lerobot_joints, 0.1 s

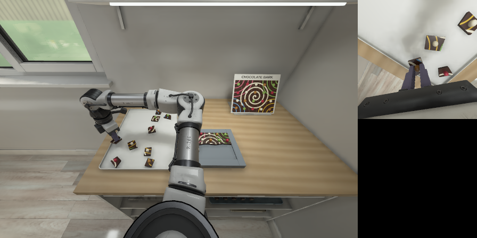R joints 22 101 -88 102 -79 89 -51, 675 251 65, 0 0 -100, -75 -66 0, 13. Torso joints 595. Base. Head -8 42. Camera 253 -12 533, 74 -11 -67, -14 -99 0
{"j1.pos": 21.9, "j2.pos": 101.3, "j3.pos": -88.5, "j4.pos": 102.1, "j5.pos": -78.7, "j6.pos": 89.1, "j7.pos": -51.4, "grip.pos": 12, "t1.pos": 595.0, "forward.pos": 0.0, "left.pos": 0.0, "turn_left.pos": 0.0, "pan.pos": -8.1, "tilt.pos": 42.0}

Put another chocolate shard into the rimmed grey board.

{"j1.pos": 27.8, "j2.pos": 103.4, "j3.pos": -86.3, "j4.pos": 106.5, "j5.pos": -76.1, "j6.pos": 89.6, "j7.pos": -38.6, "grip.pos": 8, "t1.pos": 594.9, "forward.pos": -0.2, "left.pos": 0.0, "turn_left.pos": 0.0, "pan.pos": -8.1, "tilt.pos": 42.0}
